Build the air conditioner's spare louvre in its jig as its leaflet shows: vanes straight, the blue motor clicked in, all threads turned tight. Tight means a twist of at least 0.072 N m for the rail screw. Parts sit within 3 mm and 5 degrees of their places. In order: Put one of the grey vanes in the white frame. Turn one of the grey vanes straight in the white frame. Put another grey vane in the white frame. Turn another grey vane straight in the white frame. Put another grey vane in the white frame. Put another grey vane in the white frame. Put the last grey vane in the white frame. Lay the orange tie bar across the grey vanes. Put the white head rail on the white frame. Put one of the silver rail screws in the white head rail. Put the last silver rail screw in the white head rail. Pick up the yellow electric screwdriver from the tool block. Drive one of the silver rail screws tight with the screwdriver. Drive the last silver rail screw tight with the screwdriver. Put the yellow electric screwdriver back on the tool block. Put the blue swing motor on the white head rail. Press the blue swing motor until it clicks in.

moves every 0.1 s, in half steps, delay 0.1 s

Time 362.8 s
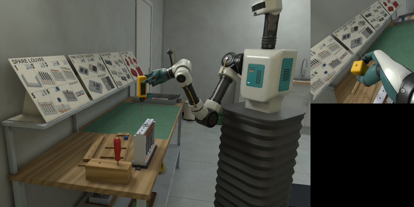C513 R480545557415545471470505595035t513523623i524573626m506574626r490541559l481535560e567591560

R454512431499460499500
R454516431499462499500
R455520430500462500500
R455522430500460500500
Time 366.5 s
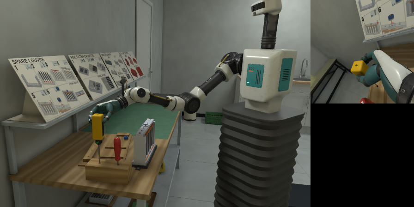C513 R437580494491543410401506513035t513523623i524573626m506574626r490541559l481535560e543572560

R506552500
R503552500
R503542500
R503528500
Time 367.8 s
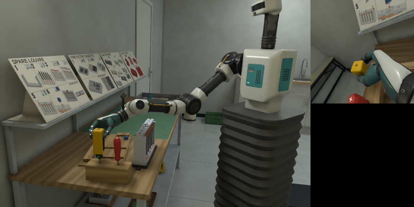C513 R438595494491543410401506513035t513523623i524572626m506574626r490541559l481535560e544573560

hold
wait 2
R504496499t504529491i498483496m499483495l500499501
Rt501510498i499494499m500494499l500500501
Rt500499500i500501500m500501500l500501500
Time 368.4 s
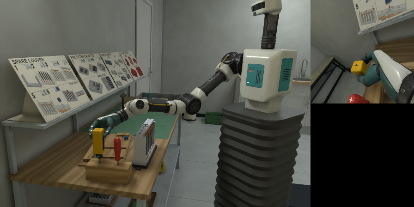C513 R437595494491543410401506513036t513522624i524572626m506574626r490541558l481535560e544573560

Rt500497500i500504500m500503500l500501499
Rt500496500i500506500m500505500
Rt502485500i500515499m500515499r500500503l500501500
Rt502487500i500510499m501511499r500500504l500502500
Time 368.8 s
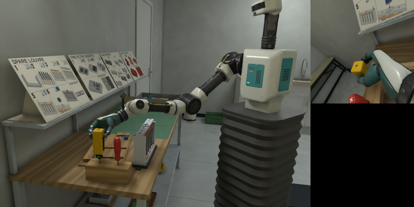C513 R437594494491543410401505513045t513518624i524577626m506578626r490541558l480535559e544573560

R504498502t502492500m501506499l500502499
Rl500502500
Rm500498500r500500502
Rr500500502
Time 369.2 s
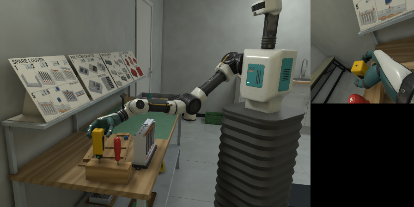C513 R438595494491543410401506513064t515508624i524586625m507586625r490541563l479538559e544573560

Rr500500502l500501500
Rr500500502l500501500
Rr500500502
hold
Rr500499501
R504492507
R505486517
R508478537
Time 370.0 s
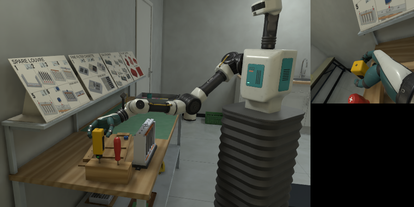C513 R438594495491543410401506513063t515508624i524586625m506586625r490540566l479539560e544574561

R510470557
R511474575504498502500
R512488585511494503500
R512508591520492503500
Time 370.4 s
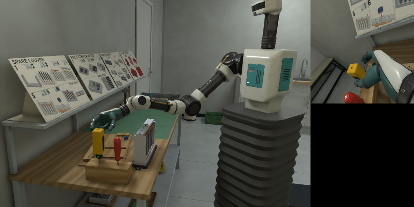C513 R439590505491544410401505513063t515508624i524586625m506586625r490540566l479539560e545578569

R513522595527490505500
R515532597532488505500
R516534598532486505500
R516532598531486504500
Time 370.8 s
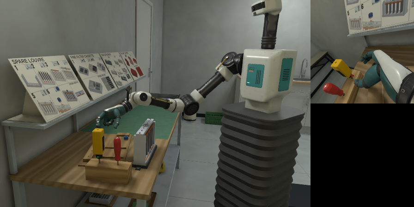C513 R441596527495561421400500506063t515508624i524586625m506586625r490540566l479539560e546580588

R516534601532488505500
R517532599532488505500
R519534598534488504500
R517532599534488504500
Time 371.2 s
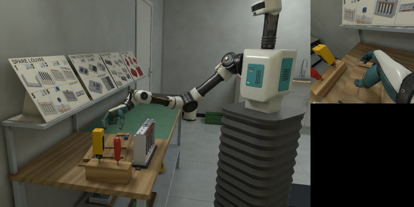C513 R445604548500577436400497497063t515508624i524586625m506586625r490540566l479539560e548579603

R517532597531488504500
R519532598531488504500
R519534598532488502500
R517532597532488502500
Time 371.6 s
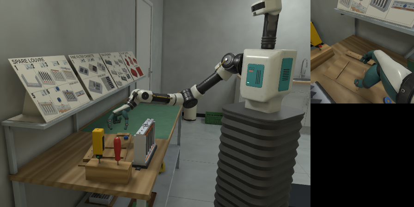C513 R448612569502589455401496488063t515508624i524586625m506586625r490540566l479539560e550575615

R518532594531488504500
R518528585528490504500
R517524575525490503500
R514518561521492502500
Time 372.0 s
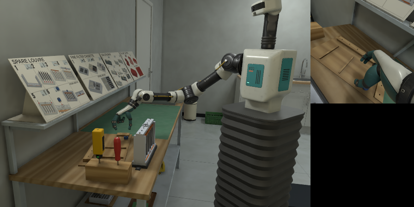C513 R451619587503596472402497480063t515508624i524586625m506586625r490540566l479539560e552573623

R512514547516494502500
R508510534513496502500
R507506521508496500500
R505502511
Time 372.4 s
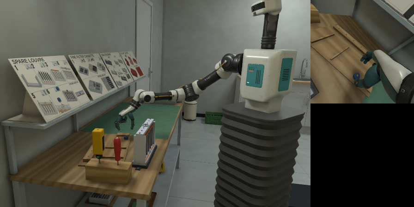C513 R453623598503599485403499475063t515508624i524586625m506586625r490540566l479539560e554570628

hold
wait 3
R501496499
hold
hold
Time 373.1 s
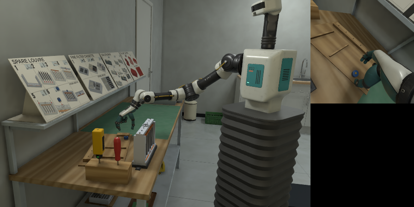C513 R453623600503599486403500474063t515508624i524586625m506586625r490540566l479539560e554570628

R501496499501500501500
hold
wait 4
R503498497
hold
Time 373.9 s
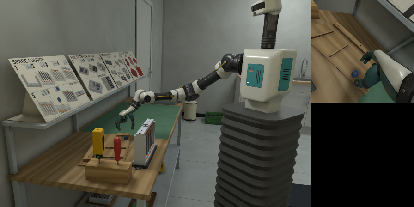C513 R453623600503599487403499474063t515508624i524586625m506586625r490540566l479539560e554570628

hold
hold
R504524499t500507501i500494501m500490500
R504550499500500497500
R506560497i500494500m500495500
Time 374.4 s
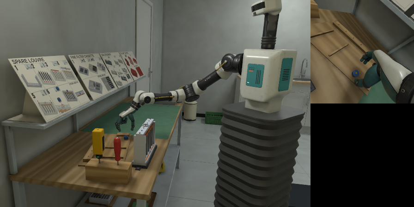C513 R453627600503599487403500474057t515511624i524583625m506581626r490540566l479539560e554571627

R503544497t500504500i500495500m500497500
R504530499t500503500i500495500
R504518499t500503500
R503508500t500503500i499498500m500498500
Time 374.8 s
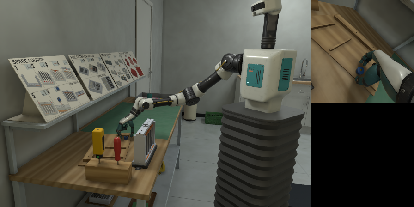C513 R454636599504599486403501474045t515516625i524577626m506576625r490540566l479539560e554575622

Rt500510498i499495499m500495498r500501498l500500498
Rt500501500i500499500m500499500r500501500l501500500
Rm500501500r500500501l500500501
Rl500500501
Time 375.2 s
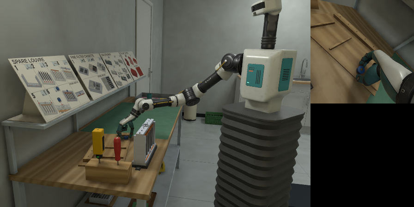C513 R454637599504599487403501474039t515520624i524574625m506574625r490540566l479539559e554576621

Rt500504500i500495500m500495500
Rt500506500i500494500m500495500
Ri500494500
Rt500505500i500494500m500495500
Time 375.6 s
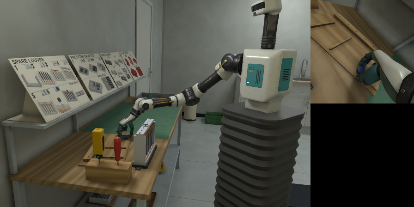C513 R454637599504599487403501474031t515523625i524569626m506570625r490540566l479539560e554576621

Rt500505500i500494500
Rt500505500i500494500m500495500
Rt500505500i500494500m500495500
Rt500507498i499496499m500497499r500500499
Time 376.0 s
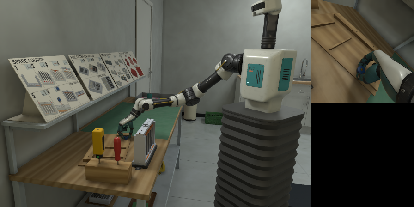C513 R454637599504599487403501474022t515527625i524564626m506566625r490540566l479539560e554576621

Rt502522493i498489496m499491496r500500497l500500498
Rt504536484i497483493m499484492l501500497
Rt505539481i497480491m499482491r500500497
Rt505539481i497479491m499481491r500500497l501501497
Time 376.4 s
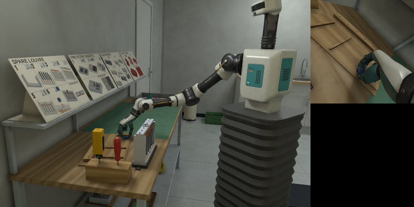C513 R454637599504599487403501474018t515530624i524562625m506565625r490540563l479539557e554576621

Rt505538482r500500497
Ri495481492m500480491r500500497l500500498
Ri494483493r500500497l500500498
Rm501479490l502497502
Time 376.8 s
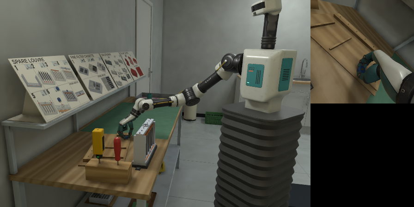C513 R454637599504599486403500474016t515531624i525560625m505565625r490540560l479540554e554576621

Ri497486495m501484493l502498503
Rl502498503
Rt505536482i497485494l502498503
Rt505535483i496484494m500482493l502498503
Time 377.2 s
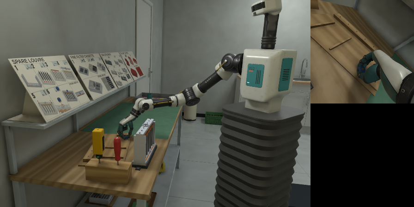C513 R454637599504599487403501474016t515533624i526561625m505567626r491540559l480537557e554576621

Rm500481492l502498503
hold
hold
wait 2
R501480499
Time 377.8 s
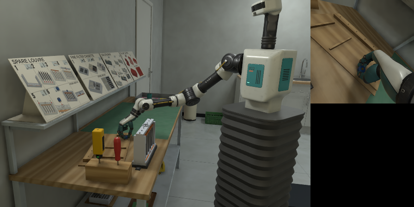C513 R454637599504599487403500474016t515533623i526561625m505567626r491540559l481535560e554576621

R503460494
R509436478
R518426458501498501500
R526418437
